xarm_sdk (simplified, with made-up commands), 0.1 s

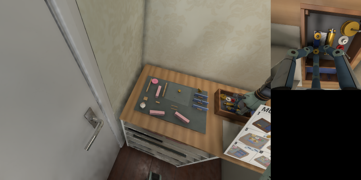R 539 -204 59, 0 0 -100, 92 -40 0, 20, tips 0 -17 147, 16 8 147, -15 10 146. Base. Camera 40 236 699, 54 20 -82, 36 -93 0
arm.set_servo_cartesian([539.0, -203.6, 59.3, 179.9, 0.2, 66.4])
arm.set_gripper_position(117)
arm.move_thumb(0.0, -17.3, 146.8)
arm.move_index(16.3, 7.7, 146.8)
arm.move_middle(-15.3, 9.7, 146.4)
base.move(0.0, 0.0, 0.0)

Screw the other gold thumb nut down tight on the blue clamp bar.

arm.set_servo_cartesian([538.9, -203.6, 57.1, 180.0, -0.1, 88.5])
arm.set_gripper_position(58)
arm.move_thumb(0.0, -11.8, 146.7)
arm.move_index(10.7, 6.2, 146.8)
arm.move_middle(-11.2, 6.7, 146.4)
base.move(0.1, 0.1, 0.0)
